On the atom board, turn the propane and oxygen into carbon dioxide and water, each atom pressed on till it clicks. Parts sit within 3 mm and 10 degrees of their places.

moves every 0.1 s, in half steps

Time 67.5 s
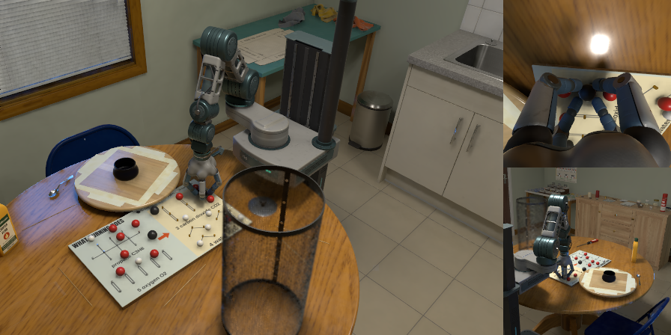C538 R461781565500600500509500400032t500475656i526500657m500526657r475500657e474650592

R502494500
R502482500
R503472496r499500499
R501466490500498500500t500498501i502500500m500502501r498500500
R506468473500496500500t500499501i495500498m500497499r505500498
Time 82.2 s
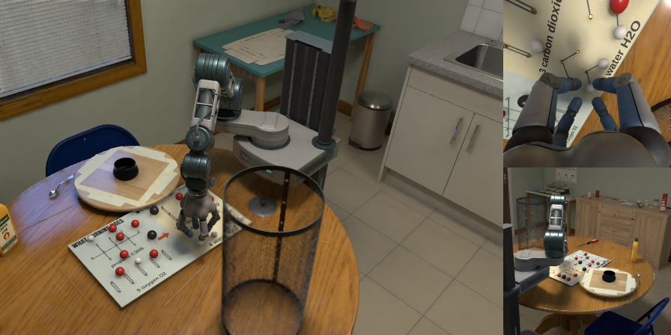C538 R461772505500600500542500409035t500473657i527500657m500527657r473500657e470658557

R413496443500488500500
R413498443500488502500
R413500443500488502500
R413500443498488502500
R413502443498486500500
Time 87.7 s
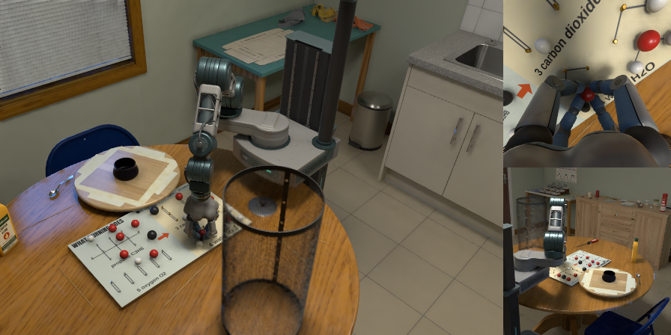C538 R466781513500600500571500430020t500481656i520500656m500520657r481500656e472660559

R498526500t500531479i456500464m500454461r543500465
R498526500t500529480i458500467m500456465r541500467
R498526500t500533477i454500461m500453459r545500461
R498522500t500536474i451500455m500450453r548500456
R498512500t500537472i450500452m500448450r549500453
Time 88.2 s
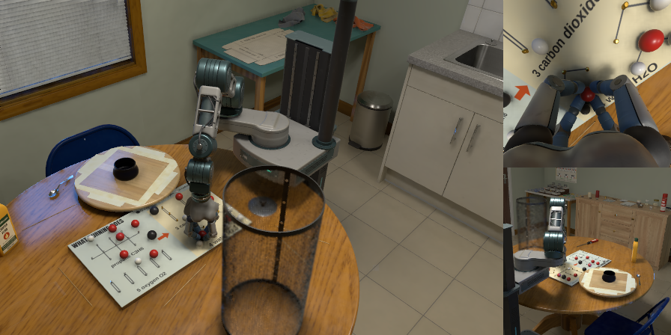C538 R466782513500600500571500429019t500482656i520500656m500520657r481500656e472661558

R498502500
R498498500r549500452
R498496500
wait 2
R502498498
R507500497
R511500493
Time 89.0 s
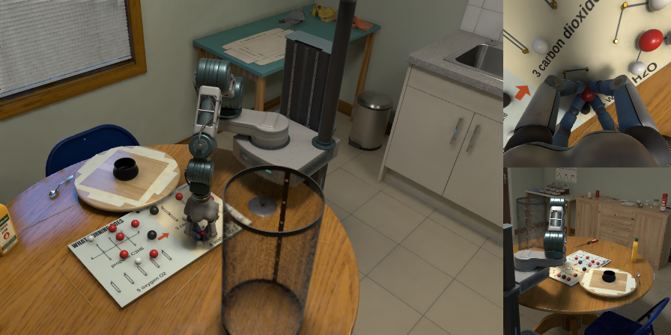C538 R466782513500600500570500429019t500481656i519500656m500519657r481500656e472661558

R518500490
R522500489
R526500488
R521498491500498500500
R519498493
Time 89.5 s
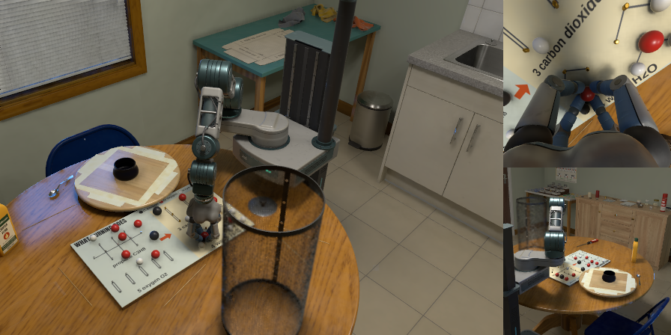C538 R468782512500600500570500429019t500481656i519500656m500519657r481500656e473661557

hold
R510500497
hold
hold
R502500498t500521488i469500480m500468479r530500480
R498498498t500501500i501500500m500501500r501500500e499504504
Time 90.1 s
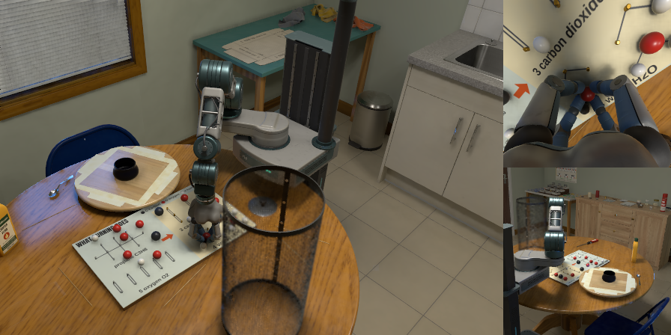C538 R469782511500600500571500429019t500481656i520500656m500520657r481500656e474661556

R498486498t500498500i502500500m500502500r498500500e501498510
R498470498t500496500i503500500m500503500r496500500
R492458497
R484460496500498500500t500499500r499500500
R467474487500494500500t500497500i503500500m500504500r496500500
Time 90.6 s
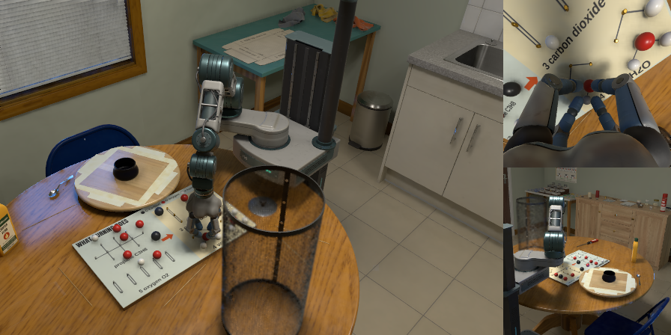C538 R467774510500600500571500430027t500477656i523500656m500523657r478500656e473657560

R450486479500490500500t500496501i504500501r496500501
R431494474500486500500
R418496466500484500500t500497501m500502501r497500501
R412496463500482500500
R412496463500482502500
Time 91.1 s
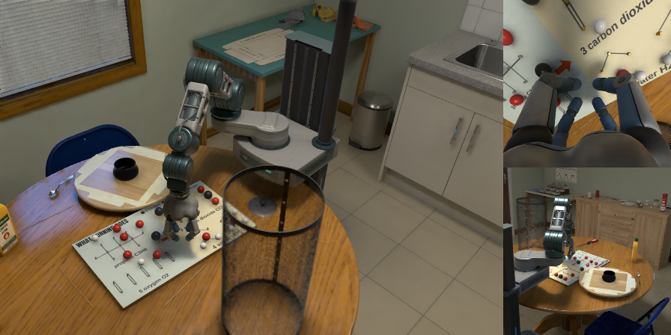C538 R449772503500600500580500440035t500473657i527500657m500527658r473500657e464661556

R414498466500482502500e460536480
R412502467500484500500e457536478
R412504467500484500500e456538472
R412506463500484502500e460538470
R414506464498482502500e460542472
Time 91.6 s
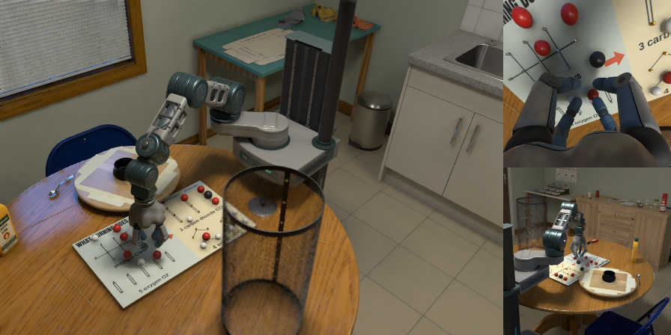C538 R425772494500600501588500453036t500473657i527500657m500527658r473500657e452671549

R416508466498484502500e460544468
R431508474500488502500e469542473
R452506481500490502500
R475500490
hold
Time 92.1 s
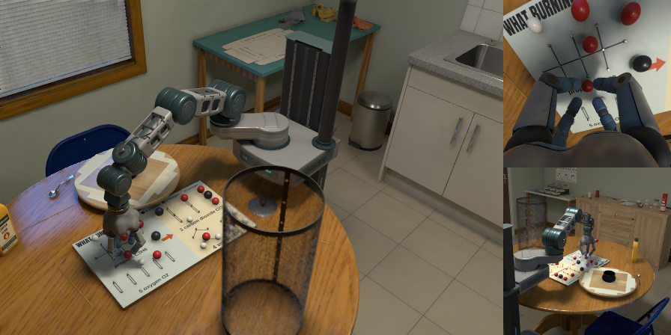C538 R409774488500600500593500463036t500473657i527500657m500527658r473500657e445680544

hold
hold
R500516500
R500532500
R500536498
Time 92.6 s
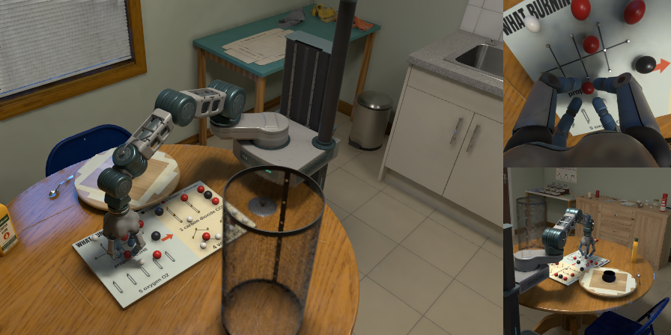C538 R409777488500600500593500463036t500473657i527500657m500527658r473500657e445682543

R500528500t500504500i495500500m500494499r504500500
R502518500
R500508500t500505500m500494500r504500500
Rt500505500i495500500m500495500r504500500
R500502500t500505500i495500500m500496500r504500500
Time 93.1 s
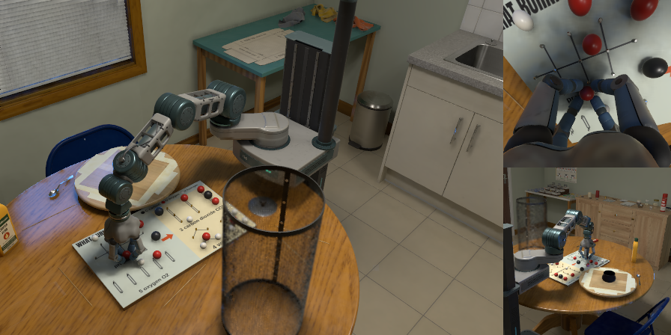C538 R409781488500600500593500463026t500477657i523500657m500522657r477500657e444684542

Rt500499500i499500500m500501500r504500500
R502500500t500504498i493500497m500492497r506500498
R502488500t500512494i482500490m500481490r517500491
R502474500t500518491i474500485m500473485r525500486
R503462505t500514493i479500489m500479489r520500489
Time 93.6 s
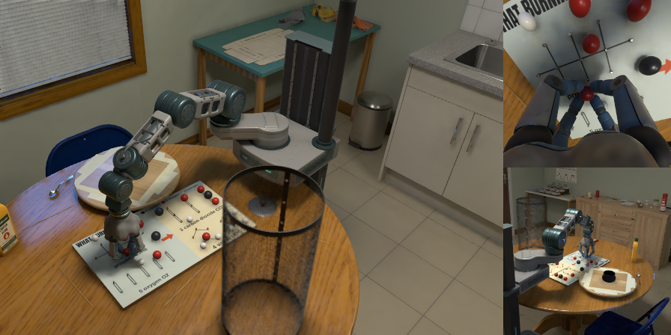C538 R409778488499600500593500463022t500479657i520500657m500520657r479500657e445682542

R513462510i480500489
R529474522500502500500
R548486535500504498500
R562494549500504498500
R575494557500504500500t500514493i479500488m500478488r521500488
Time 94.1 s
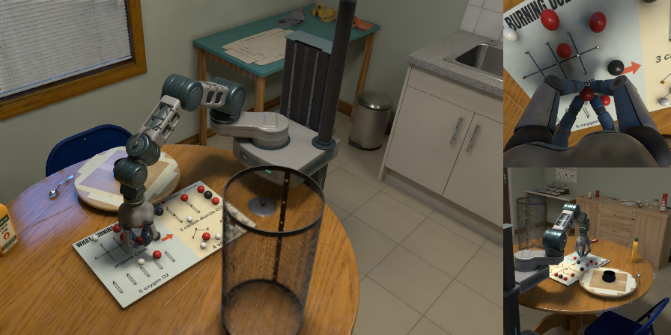C538 R421773496500600499592500461022t500479657i520500657m500520657r479500657e450672550

R580494562500506500500t500515493i477500488m500477487r522500488e541458554
R580494562502506498500t500516492i476500486m500475486r523500486
R580498562502506498500t500518490i474500484m500473483r526500484
R580498560500506498500i472500483m500471483r527500483
R580498562500506498500
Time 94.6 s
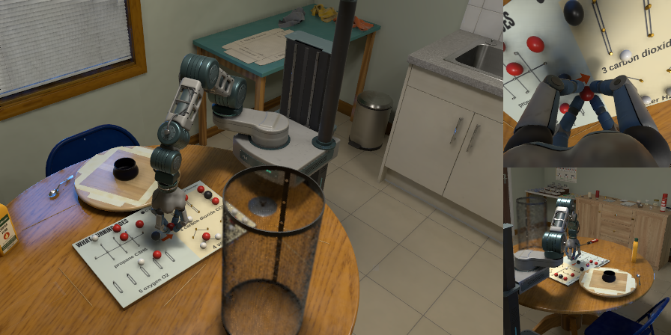C538 R443772513500600499590500456021t500479656i520500657m500520657r480500657e461660563

R580500562500506498500t500516492i475500486m500474485r525500486
R580502560502504500500t500515493i477500487m500476487r523500487
R580504560502504500500t500513494i480500489m500479489r520500489
R580504562500506498500m500480489r519500490e541480540
R580506562500506498500m500478488r521500488
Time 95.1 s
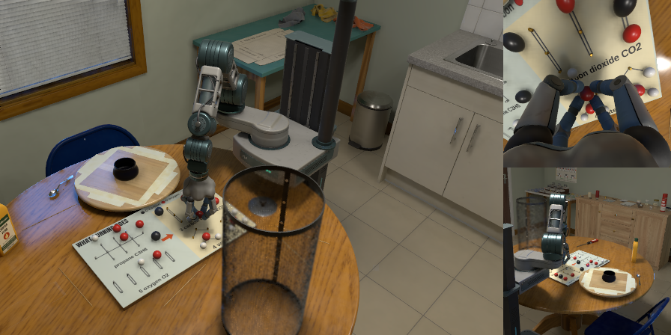C538 R462773527499600499587500451022t500479657i520500657m500520657r479500657e473652573

R580506562500506498500
R577506557t500515493i478500488m500477487r522500488
R562504547502504498500t500517492i475500486m500474485r525500486
R544504534502504500500t500517491i474500484m500473484r526500484
R522502515t500518490i472500483m500472483r527500483
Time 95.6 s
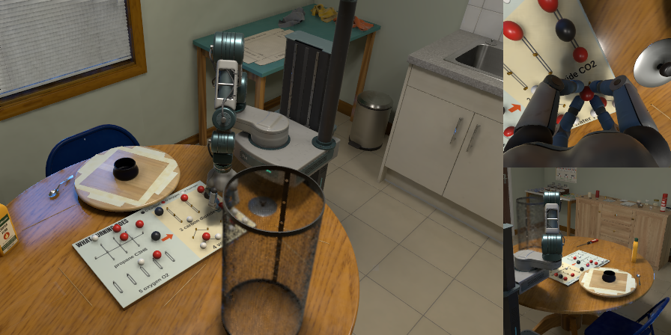C538 R481774541499600500585501448021t500479657i520500657m500520657r479500657e482648580

R507500505
hold
hold
R500516500t500520489i469500480m500468479r531500480
R500532500t500526484i462500472m500461471r538500472
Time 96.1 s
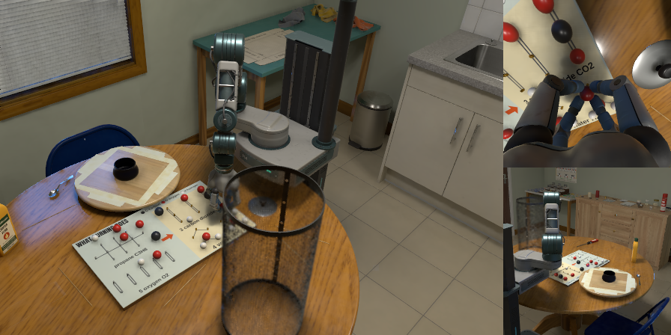C538 R481776542500600500585500448021t500480656i520500657m500519657r480500657e482648579

R500532498t500527483i460500470m500459469r540500470
R500522500
R500520500t500527483i460500470
R500522502
R498528500t500531480i456500464m500455463r544500464e502518488
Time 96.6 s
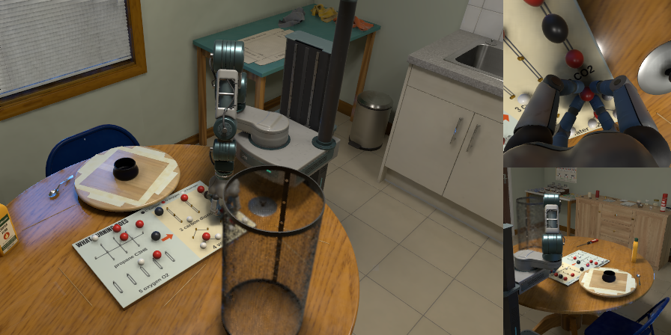C538 R482782542500600500585500448020t500480656i519500656m500519657r480500656e482652574

R498526500t500533477i454500460m500453459r546500461
R496526499t500536474i451500454m500450453r549500455
R496524499t500537472i449500451m500449450r550500452
R496514499
R496502499
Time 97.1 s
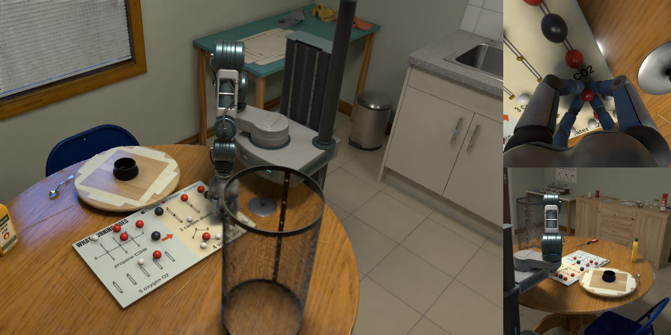C538 R482782542500600500585500448020t500480656i519500656m500519656r480500656e482653575

R496498499
R496496499500500500500
hold
hold
Rt500521489i469500480m500469480r531500481
Rt500499500i499500500m500499500r499500500
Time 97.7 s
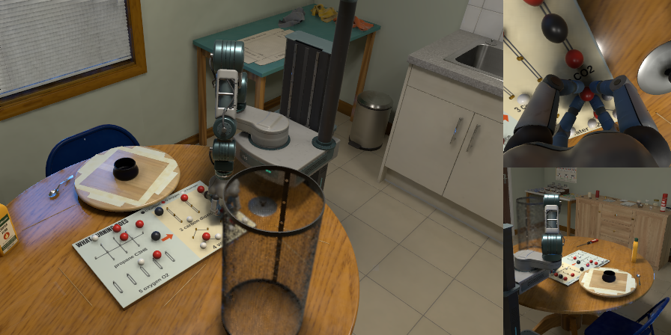C538 R482782542500600500585500448021t500480656i519500656m500519657r480500656e482652575

Rt500498500i502500500m500502500r498500500
Rt500497500i503500500m500503500r497500500
Ri501500499m500501499
hold
R500492500t500501500
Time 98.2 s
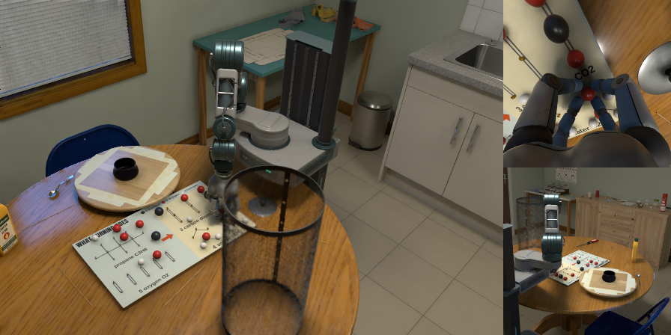C538 R481781542500600500585500448028t500476656i523500657m500523657r477500657e482652575

R500480500i499500499
R496470497m500499499
R490464497t500499500i502500500m500502500r499500500
R479468491500502500500t500499501i501500501m500501501r500500501
R463478487500504500500i502500501m500502501r499500501
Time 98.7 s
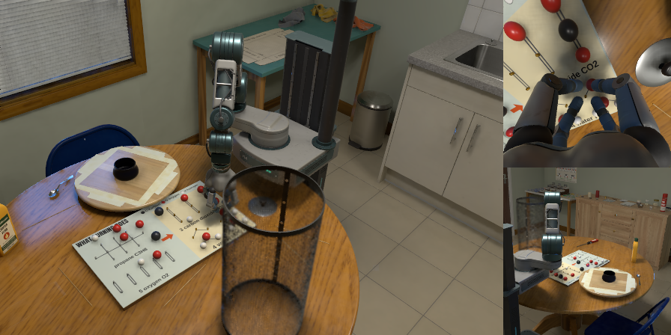C538 R478773540500600500585500447028t500477657i523500657m500524657r476500657e481648580

R444488480500506500500t500499501
R429492472500506500500
R422498469500506500500t500499500
R420506468500508500500e462526485
R429510472e464526481
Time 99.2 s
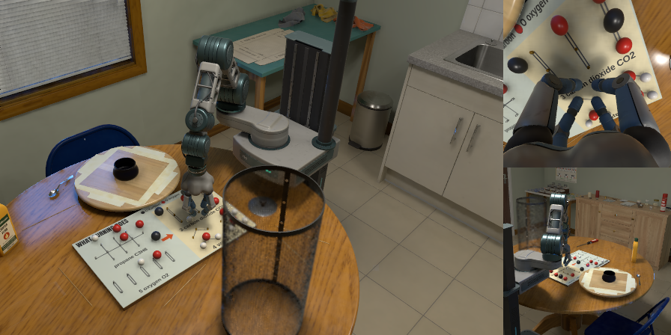C538 R459773533500600500581500442030t500475657i524500657m500524657r476500658e472651577

R446510482500504502500e474518484
R469506488500504502500
R487502494
hold
hold
hold
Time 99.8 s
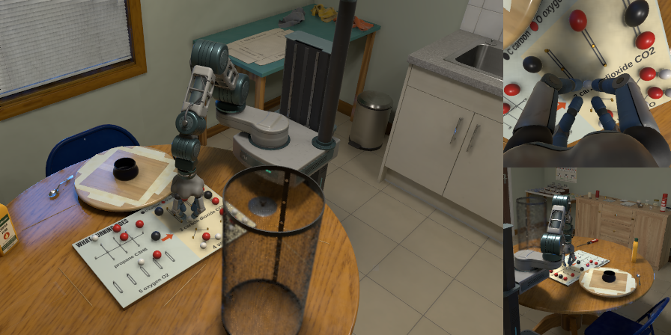C538 R453774531500600500580500440030t500475657i524500657m500524657r476500658e468654575

hold
R500518500
R500534500
R500538500
R500530500t500504500i496500500m500496500r505500500
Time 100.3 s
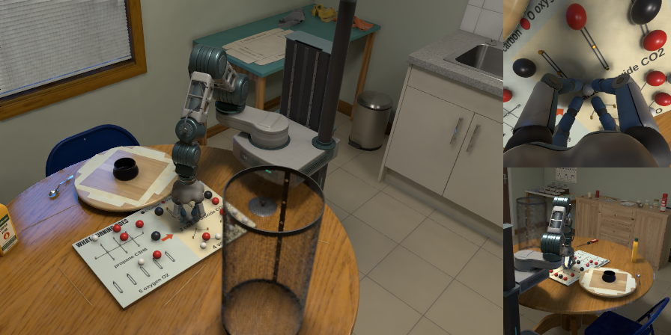C538 R453780531500600500580500440030t500475657i524500657m500524657r476500658e467656572

R500518500
R500510500t500504500m500496500r505500500
Rt500505500i496500500m500496500r505500500
Ri496500500m500496500r505500500
Rt500504500m500496500
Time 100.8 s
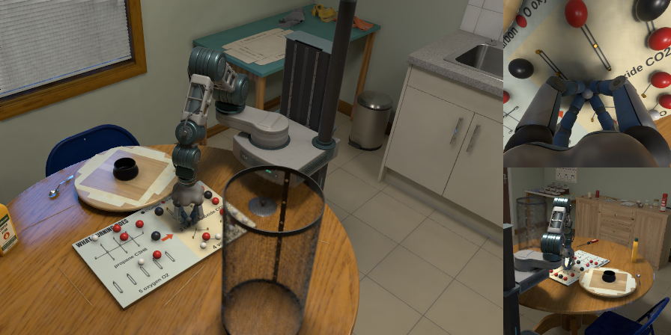C538 R452782530499600499580500440019t500482658i519500657m500519658r481500658e466658571

R503502505t500501499i498500499m500497499r504500498
R503488505t500506497i492500496m500491495r510500495
R504472503t500510494i485500491m500484491r517500490
R506460501t500511494i483500491m500482490r518500490
R516462500500504500500m500483491
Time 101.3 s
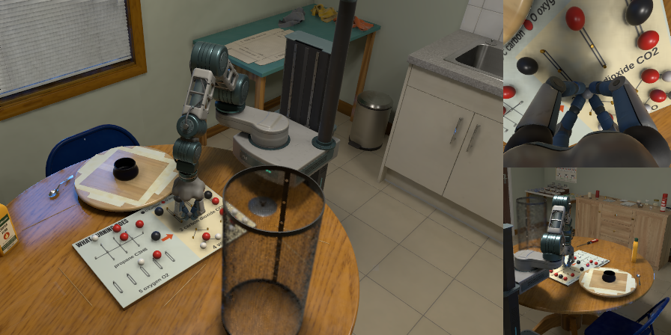C538 R454776531499600499580500440016t500483656i518500656m500517657r483500657e468654573

R540472502500512498500
R564482503502518498500
R586494504502524500500
R596502504500528500500e548494503
R584508504500524500500
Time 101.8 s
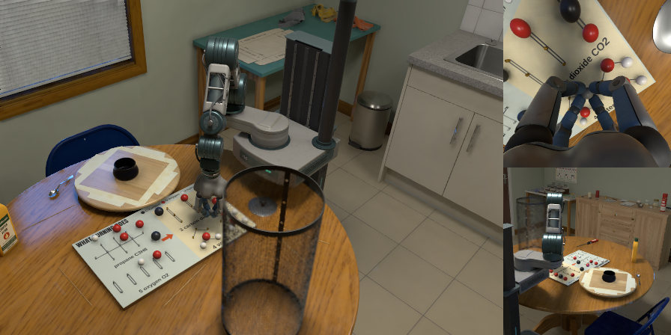C538 R471773531500600500568500427016t500483656i518500656m500517657r483500657e477650575

R560508504500516498500
R532506501500508498500
hold
hold
hold
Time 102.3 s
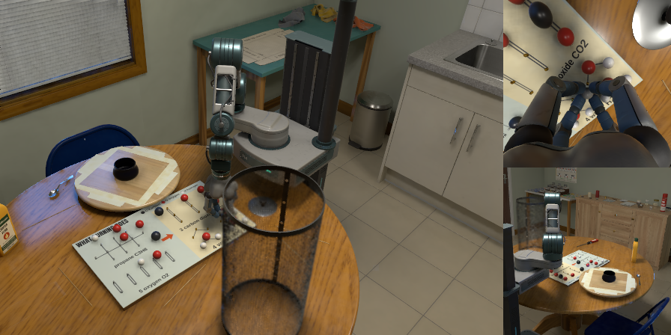C538 R480774532500600500562500422016t500483656i518500656m500517657r483500657e481651575

hold
hold
R500518500t500519489i470500481m500470480r530500480
R500536500t500531477i455500461m500455460r545500460
R500536500t500536472i450500451m500450450r550500450
R500524500m500450450r550500450
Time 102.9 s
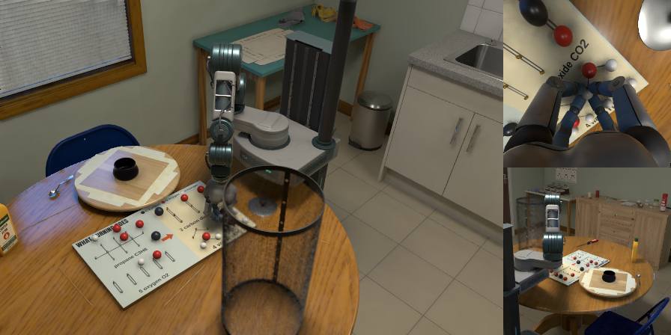C538 R480780532500600500562500422013t500484655i516500656m500517656r484500656e481654571

R500520500i451500451
R500522500
R498524498
R498528500
R498528500
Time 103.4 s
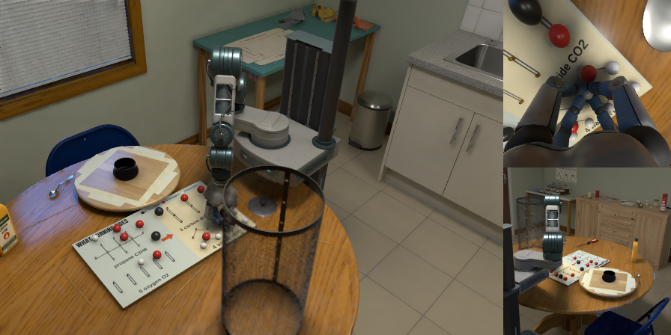C538 R480782532500600499562499422013t500484655i516500656m500516656r484500656e481655569

R498526500
R498516500
R498506500
R498502500
hold
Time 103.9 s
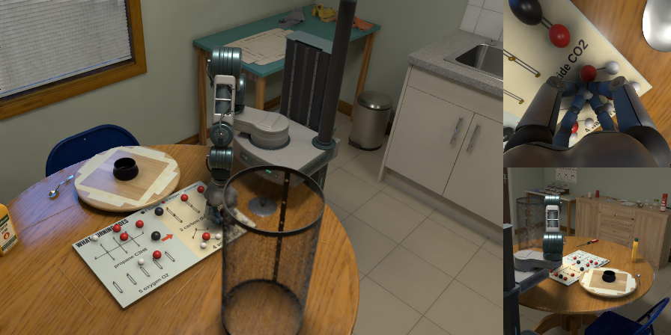C538 R480782532500600500562500422013t500484655i516500656m500516656r484500656e481655569

R498502498
hold
hold
Rt500520488i470500480m500470480r531500479
Rt500499500i499500500m500501500r499500500
Rt500498500i502500500m500502500r498500500
Rt500497500i503500500m500503500r497500500
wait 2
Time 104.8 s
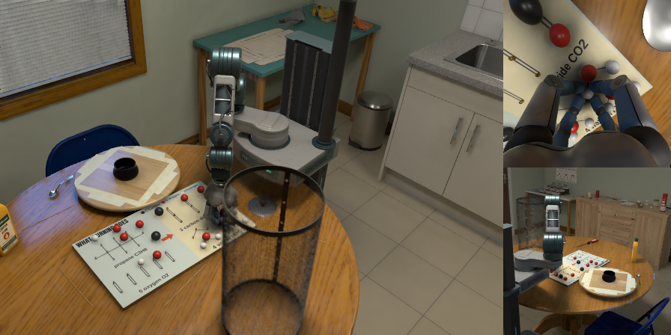C538 R480782532500600500562500422020t500481656i520500656m500519656r482500656e481655569

R498492500
R498476500
R496464497500502500500t500501500
R493460495500504500500t500499500i501500500m500502500r498500500
R482468483500506500500t500493501i506500501m500507501r492500501
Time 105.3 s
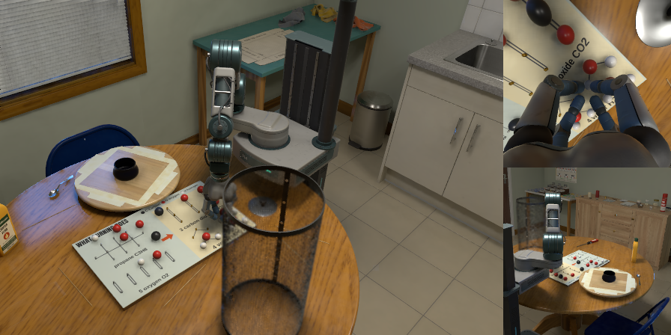C538 R478775531500600500561500421022t500480656i521500656m500521656r480500656e480651573

R468482469500512500500i507500501m500507501e486506500
R452490455500518500500t500494502
R439492445500522500500t500497501
R432494438500524500500r498500500
R430498436500526500500m500501500
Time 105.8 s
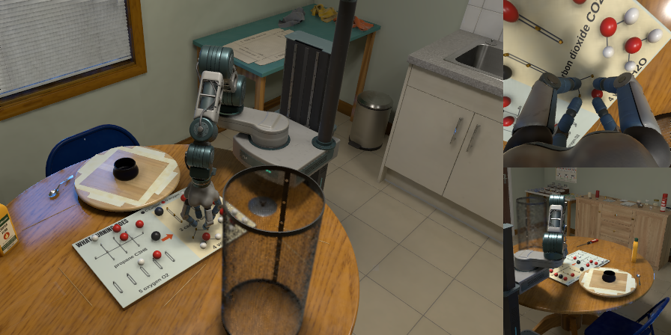C538 R464772517500600500545500411035t500473657i527500657m500527657r473500657e473654568

R430498436500526502500
R430500436500526502500
R430502436500526500500e463538460
R430504438500526500500
R430506438498526502500
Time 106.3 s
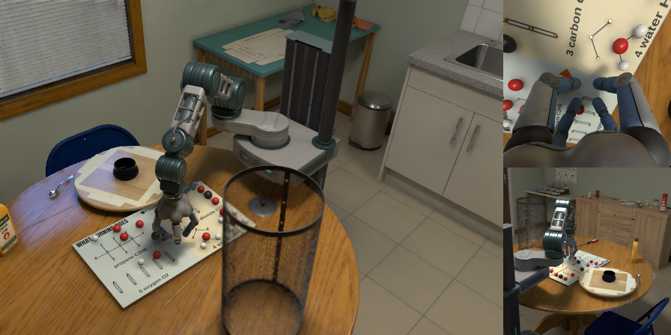C538 R445772500500600501522500402036t500473657i527500657m500528657r472500657e463663557

R432508436498526502500
R439508443500522502500
R454506457500518502500
R473504474498512500500
R489502490
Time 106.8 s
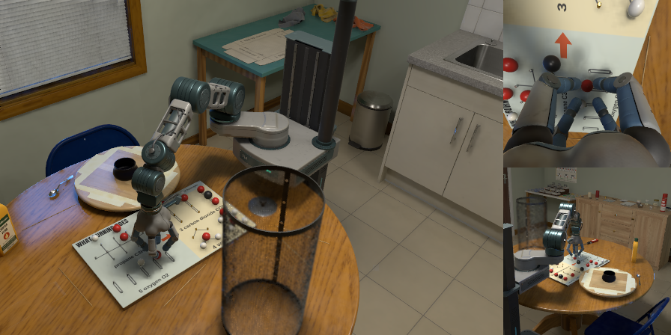C538 R433774489500600500506500400036t500473657i527500657m500528657r472500657e456672546

hold
hold
hold
R500514500
R500530500
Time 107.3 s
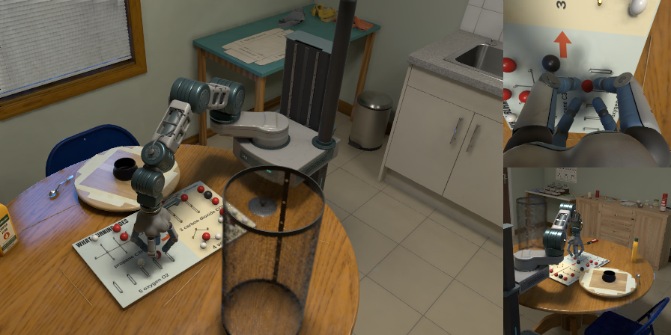C538 R432776489500600500506500400036t500473657i527500657m500528657r472500657e456672546

R500536500
R498528500t500505500i495500500m500495500r505500500
R500518500m500490500r510500500
R500508498t500505500m500496500
R500504500t500505500i495500500m500495500r505500500
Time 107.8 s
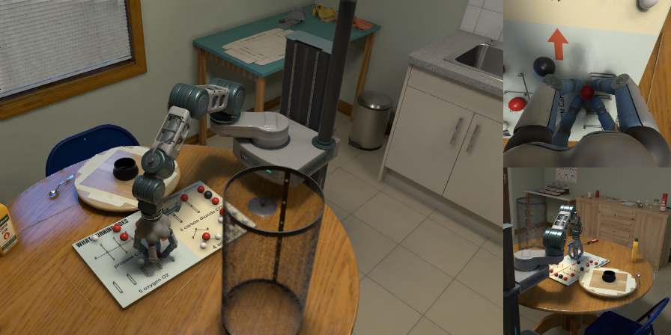C538 R432781489500600500506500400025t500478658i524500658m500522657r480500658e455676544

Rt500501499i498500499m500499499r500500499
R500502500t500507496i487500494m500487494r511500494
R500500500t500514492i477500487m500477487r522500487
R500486500i478500488m500478488r521500489
R502472502t500512495i480500490m500480490r519500491
R505462505500498502500r518500491e510480518
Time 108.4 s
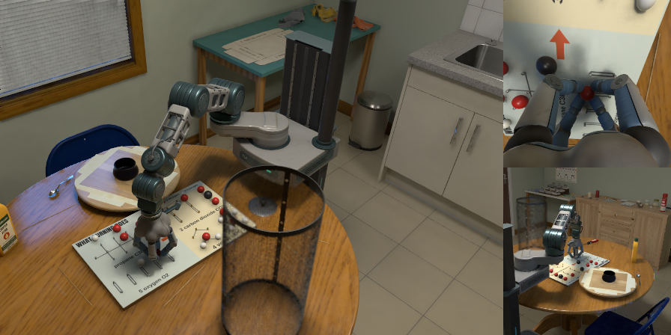C538 R432779489500600500506500400022t500479656i522500657m500520656r481500656e455674545

R510462512500496500500e509478521
R520472527500492500500t500512494e512474528
R533484541500488500500e517472535
R547490555502482500500
R556494564502480500500
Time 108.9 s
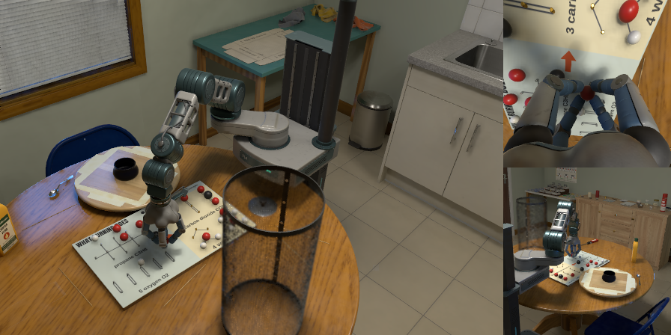C538 R439772497499600500515500401022t500479656i522500657m500520657r481500656e460666554

R559498569500478500500t500513494i478500489m500479489r520500490
R559500571500478498500t500514493i477500487m500478487r521500488
R559504571500478498500
R555508566502480498500t500515493i476500487m500476487r522500488
R545508555502484500500t500516492i474500486m500475486r523500487
